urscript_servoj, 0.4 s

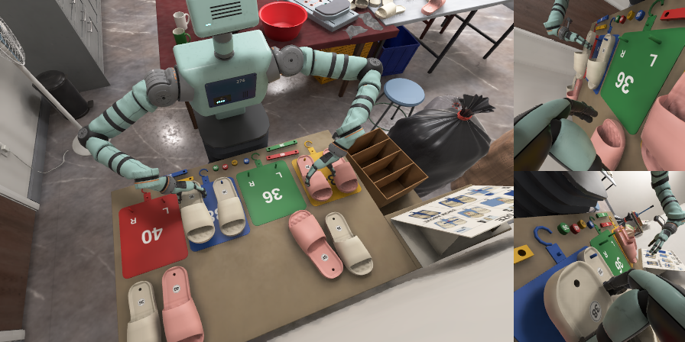R joints 11 71 -12 126 113 -72 -39, 367 -254 863, 21 2 -98, 0 100 2, 81, tips 12 -8 104, 17 87 105, 3 85 105. L joints 52 82 -49 117 111 -48 -44, 479 224 926, 42 -1 -91, -1 100 -1, 81, tips 13 15 101, 18 -93 102, 4 -94 103. Torso joints 222. Base. Camera 804 -139 1715, -48 16 -86, 32 95 0
servoj([0.1921, 1.2383, -0.2120, 2.1944, 1.9660, -1.2504, -0.6818]) # right
rq_move(0) # right
set_thumb([0.012, -0.008, 0.104]) # right
set_index([0.017, 0.087, 0.105]) # right
set_middle([0.003, 0.085, 0.105]) # right
servoj([0.9104, 1.4274, -0.8547, 2.0467, 1.9346, -0.8372, -0.7745]) # left
rq_move(0) # left
set_thumb([0.013, 0.015, 0.101]) # left
set_index([0.018, -0.093, 0.102]) # left
set_middle([0.004, -0.094, 0.103]) # left
set_torso([0.222])
set_base([0.000, 0.000, 0.0000])

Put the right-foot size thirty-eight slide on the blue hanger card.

servoj([0.1831, 1.2213, -0.2226, 2.1858, 1.9437, -1.2436, -0.6970]) # right
rq_move(46) # right
set_thumb([0.014, 0.041, 0.102]) # right
set_index([0.017, 0.055, 0.108]) # right
set_middle([0.004, 0.065, 0.104]) # right
set_index([0.018, -0.094, 0.102]) # left
set_middle([0.004, -0.095, 0.102]) # left
set_base([0.000, 0.000, -0.0002])
